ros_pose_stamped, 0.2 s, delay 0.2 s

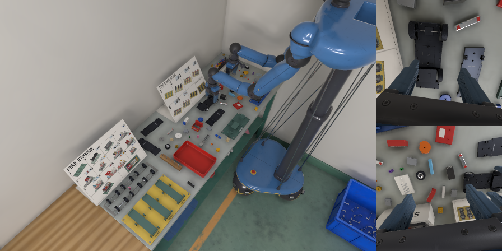R 503 6 211, 0 0 -100, 0 100 0, 94. L 549 174 95, -1 0 -100, -98 21 1, 73. Base. Camera -119 1343 1444, 37 -50 -78, -80 -60 0
right_pose: {position: {x: 0.5033, y: 0.0064, z: 0.2111}, orientation: {x: 0.000, y: 1.000, z: 0.000, w: 0.000}}
right_gripper: {position: 0.0940}
left_pose: {position: {x: 0.5489, y: 0.1740, z: 0.0954}, orientation: {x: 0.629, y: -0.778, z: -0.005, w: 0.004}}
left_gripper: {position: 0.0730}
base: {forward: 0.0000, left: 0.0000, turn_left: 0.000}

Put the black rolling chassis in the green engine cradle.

right_pose: {position: {x: 0.5032, y: 0.0067, z: 0.2110}, orientation: {x: 0.000, y: 1.000, z: 0.000, w: 0.000}}
left_pose: {position: {x: 0.5736, y: 0.1655, z: 0.0650}, orientation: {x: 0.672, y: -0.741, z: 0.000, w: 0.000}}
base: {forward: 0.0000, left: 0.0001, turn_left: 0.000}
